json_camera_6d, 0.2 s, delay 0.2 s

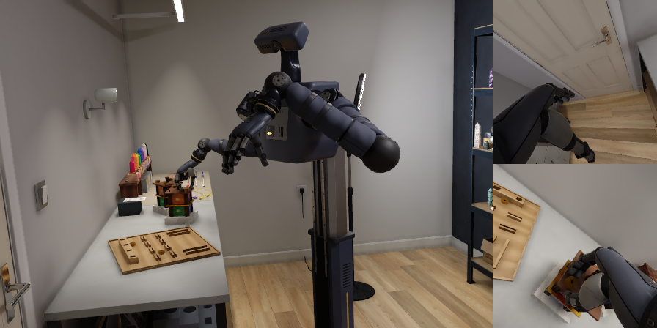R -291 111 2231, 5 99 16, -100 6 -5, 30, tips 15 24 124, 24 69 126, 7 70 126, -10 40 66, -21 39 60. L -1 3 1178, 6 99 16, 84 -14 52, 96, tips 15 12 123, 21 -106 124, 4 -106 125, -13 -107 122, -28 -104 102. Base. Camera 625, -6 -99 -16
{"right": {"position": [-0.291, 0.111, 2.231], "rotation": [0.058, 0.159, -0.986, -0.997, 0.059, -0.049], "gripper": 0.030, "thumb": [0.015, 0.024, 0.124], "index": [0.024, 0.069, 0.126], "middle": [0.007, 0.070, 0.126], "ring": [-0.010, 0.040, 0.066], "little": [-0.021, 0.039, 0.060]}, "left": {"position": [-0.001, 0.003, 1.178], "rotation": [-0.538, -0.099, 0.837, 0.841, -0.138, 0.523], "gripper": 0.096, "thumb": [0.015, 0.012, 0.123], "index": [0.021, -0.106, 0.124], "middle": [0.004, -0.106, 0.125], "ring": [-0.013, -0.107, 0.122], "little": [-0.028, -0.104, 0.102]}, "base": [0.000, 0.000, 0.000]}

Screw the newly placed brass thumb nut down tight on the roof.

{"right": {"position": [-0.293, 0.114, 2.231], "rotation": [0.266, 0.141, -0.954, -0.963, 0.080, -0.257], "gripper": 0.030, "thumb": [0.014, 0.024, 0.125], "index": [0.024, 0.069, 0.126], "middle": [0.007, 0.069, 0.126], "ring": [-0.010, 0.040, 0.066], "little": [-0.021, 0.039, 0.059]}, "left": {"position": [-0.002, 0.004, 1.178], "rotation": [-0.538, -0.099, 0.837, 0.841, -0.139, 0.524], "gripper": 0.096, "thumb": [0.015, 0.012, 0.123], "index": [0.021, -0.106, 0.124], "middle": [0.004, -0.106, 0.125], "ring": [-0.013, -0.107, 0.122], "little": [-0.028, -0.104, 0.102]}, "base": [0.000, 0.000, 0.000]}
